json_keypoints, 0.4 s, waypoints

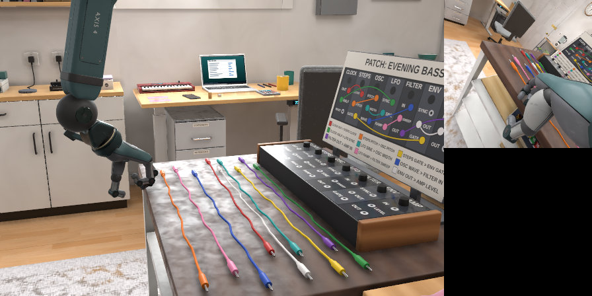R 419 11 817, 3 1 -100, 100 -3 3, 26, tips 17 14 110, 18 67 107, 6 43 74. Camera -11 -821 1188, 61 74 -28, 77 -63 -1
{"arm": {"points": [414.8, 9.9, 937.3, 395.9, 11.7, 816.7, 441.6, 10.3, 818.1], "thumb": [16.6, 14.2, 110.0], "index": [18.2, 66.6, 106.9], "middle": [6.0, 43.2, 73.9]}}

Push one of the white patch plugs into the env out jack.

{"arm": {"points": [466.7, -8.7, 1027.3, 454.6, -3.4, 907.0, 485.6, -6.9, 907.8], "thumb": [17.7, 28.7, 106.5], "index": [17.3, 65.7, 107.5], "middle": [6.0, 43.4, 74.0]}}
